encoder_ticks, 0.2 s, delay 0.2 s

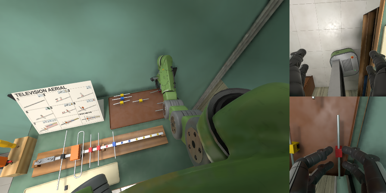R joints 21 34 0 73 129 136 111, 568 -388 60, 0 0 -100, 100 -6 0, 17, tips 18 -17 146, 18 16 146, -18 17 146, -18 -17 147. L joints 100 -29 74 73 75 -164 138, 20 540 135, 0 0 -100, 96 -28 0, 126, tips 18 74 147, 18 -74 147, -18 -74 147, -18 74 147. Torso joints 787. Base. Head -25 55. Camera 98 -30 763, 52 -24 -82, -42 -91 0
2291,2438,2049,2877,3512,3599,3310,17,18,-17,146,18,16,146,-18,17,146,-18,-17,147,3189,1714,2893,2884,2899,178,3619,126,18,74,147,18,-74,147,-18,-74,147,-18,74,147,787,0,0,2048,1764,2675

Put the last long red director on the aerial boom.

2292,2452,2023,2854,3554,3537,3357,17,18,-17,146,18,17,146,-18,17,146,-18,-17,146,3189,1704,2922,2867,2906,170,3626,126,18,74,147,18,-74,147,-18,-74,147,-18,74,147,781,0,0,2048,1764,2674
